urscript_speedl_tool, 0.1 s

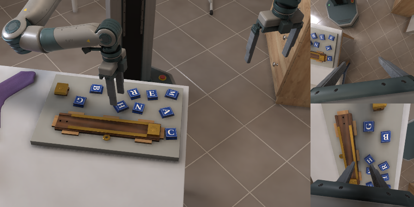R -72 1016 945, 10 99 -13, 32 9 94, 57. L 420 815 969, 0 100 0, 96 0 28, 128. Base. Camera 1133, 5 74 67, 100 -6 0

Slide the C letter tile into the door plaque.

speedl(in_tool([-0.209, -0.024, 0.044, -0.21, 0.11, -0.46]), a=5) # right
rq_move(141) # right
speedl(in_tool([0.000, 0.000, 0.000, 0.00, 0.00, 0.00]), a=5) # left
rq_move(0) # left
set_base([0.000, 0.000, 0.00])
